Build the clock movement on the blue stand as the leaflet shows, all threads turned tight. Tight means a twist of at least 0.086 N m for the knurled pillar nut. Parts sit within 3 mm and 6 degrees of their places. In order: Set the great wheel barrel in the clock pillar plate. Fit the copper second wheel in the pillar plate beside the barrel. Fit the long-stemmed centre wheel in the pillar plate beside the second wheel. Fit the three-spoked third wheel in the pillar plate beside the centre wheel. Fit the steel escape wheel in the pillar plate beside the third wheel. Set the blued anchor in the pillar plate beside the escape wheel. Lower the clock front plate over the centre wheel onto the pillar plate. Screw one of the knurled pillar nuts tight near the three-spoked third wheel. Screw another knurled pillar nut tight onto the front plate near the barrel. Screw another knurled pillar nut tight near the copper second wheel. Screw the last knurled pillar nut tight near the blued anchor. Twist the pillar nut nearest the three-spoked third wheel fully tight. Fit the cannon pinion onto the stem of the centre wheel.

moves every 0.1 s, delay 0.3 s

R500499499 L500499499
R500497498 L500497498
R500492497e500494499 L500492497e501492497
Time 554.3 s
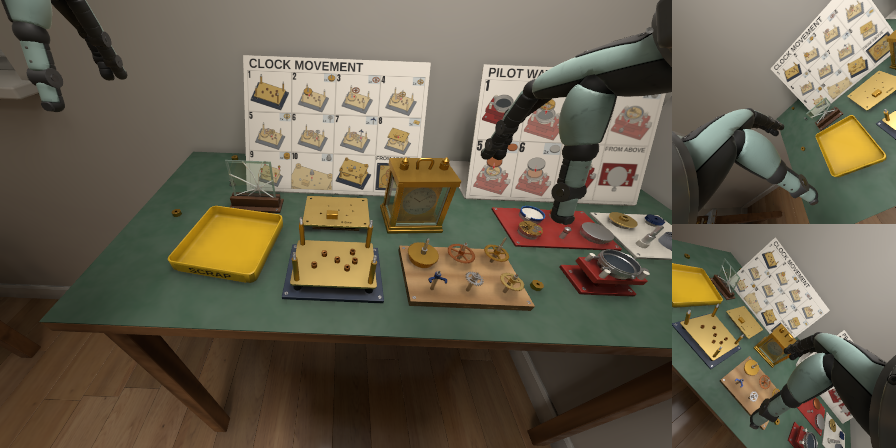C542 R543531302500600500491500600080t513490603i518589604m503590605e614514265 L443520320500600500509500400081t513510603i518411604m503410605e392513260 E494525

R500487497501500500500e500488496 L500486497501500500500e501484494
R500482497e500482494 L501481496e502479492
R500479497e499479494 L501479496e503478493
R500475498e499477494 L500475498e504475494
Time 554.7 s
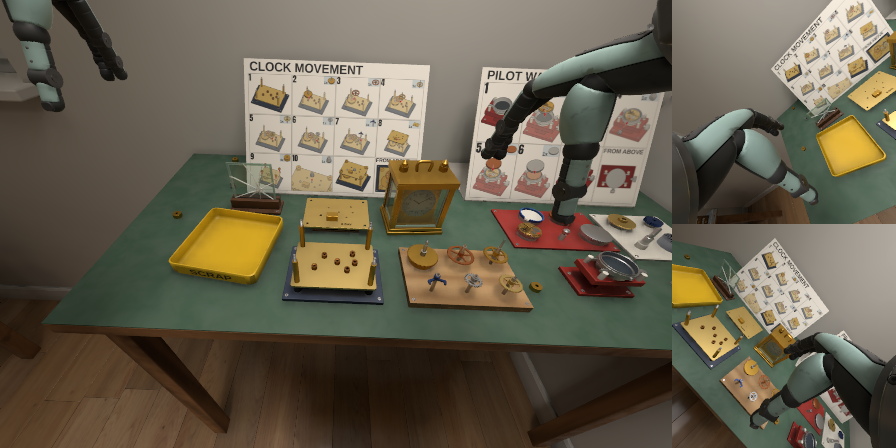C542 R543531302500600500491500600080t513490603i518589604m503590605e614514265 L443519320500600500509500400081t513510603i518411604m503410605e393513259 E494525

R500473499e498475494 L500473499e505473494
R500475499e499475493 L500475499e505475494
R500480499e500479494 L500480499e503479496
R500481499e500480495 L500481499e503480496
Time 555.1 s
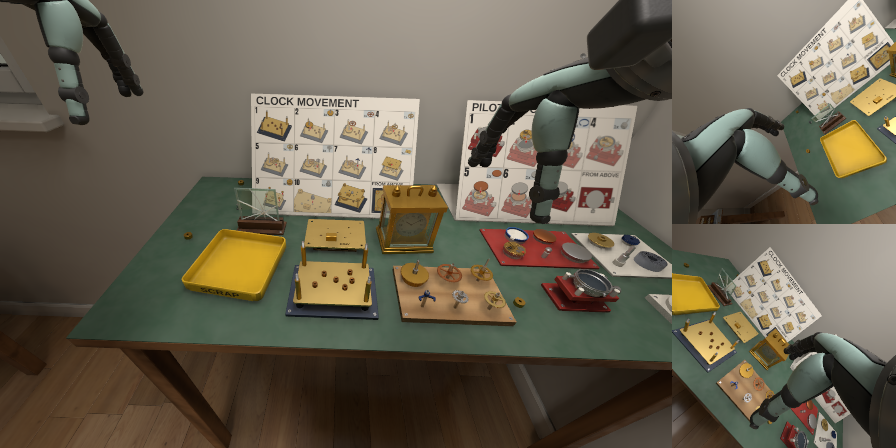C539 R542532307500600501490499600080t513490603i518589604m503590605e613515269 L442520326500600501509501400081t513510603i518411604m503410605e393512261 E494525

R500479500e499479495 L500479499501500500500e503479496
R500480499e499479495 L499480499e503480496
R500481498e499480495 L500481499e503481497
R500481499e499481496 L500481499e504481498
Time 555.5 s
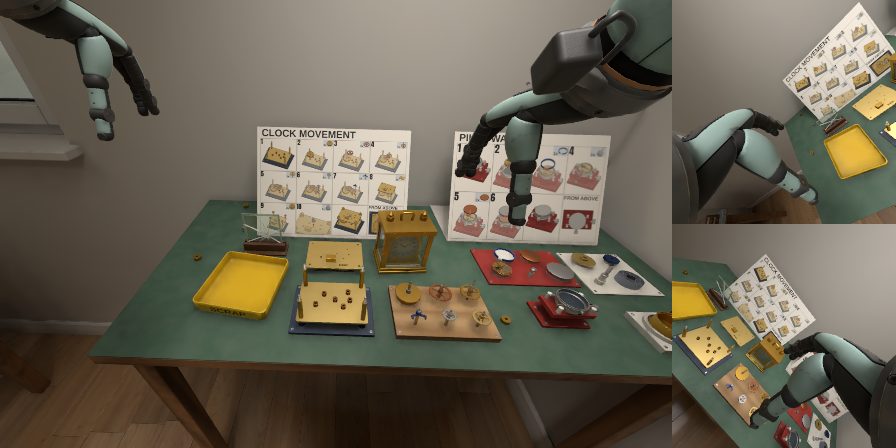C536 R542534314500600500490500600080t513490603i518589604m503590605e612518273 L442523333500600501510501400081t513510603i518411604m503410605e394515266 E494525

R500481500e499481497 L500481499e504481498
R500479500e499480497 L500479499e504480497
R500479499e499479496 L500480499e504480498
R500480498e499479496 L500481499e503480498
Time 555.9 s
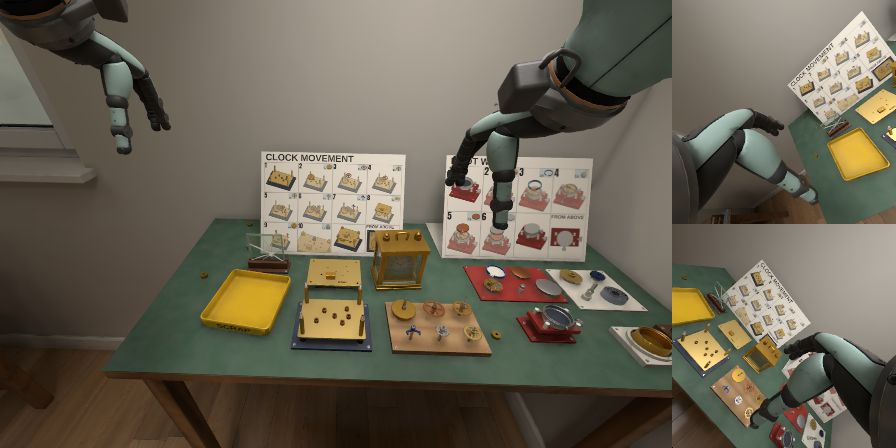C533 R541536319500600500490500600080t513490603i518589604m503590605e611518275 L441524338500600501510501400081t513510603i518411604m503410605e395515268 E494525

R500480499e499479497 L500479499500500500500e504479498
R499479500e498478497 L500478499e504479498
R499478500e498478497 L500479499e504479498
R500479499e499479497 L499480500e504480498
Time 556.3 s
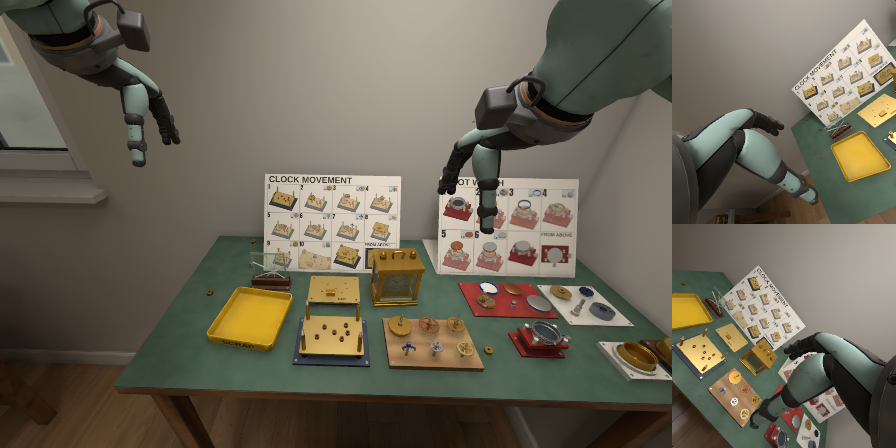C531 R541538325500600500490500600080t513490603i518589604m503590605e610520279 L440527343500600501510501400081t513510603i518411604m503410605e395517272 E494525

R500480499e499480497 L499480500e504481499
R500482499e499482498 L500482499500500500500e503482499
R500481499e499481498 L500481499e503482499
R500480499e499480498 L500480499e503482500
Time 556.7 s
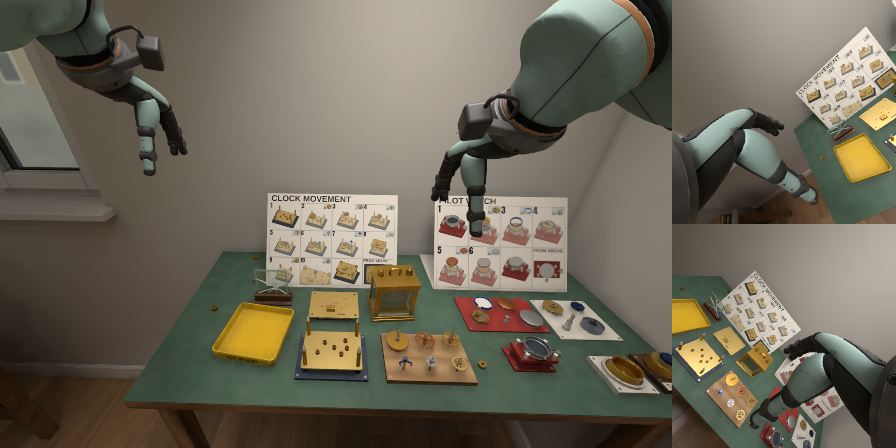C529 R540539330500600500490500600080t513490603i518589604m503590605e609520282 L440528348500600501510501400081t513510603i518411604m503410605e397518275 E494525

R500480499e499480499 L500481499e503481500
R500480500500500500500e499479499 L500481499e503480499
R500481500e499479499 L500481500500500500500e502481500
R500485499e500481499 L499485500e500482500
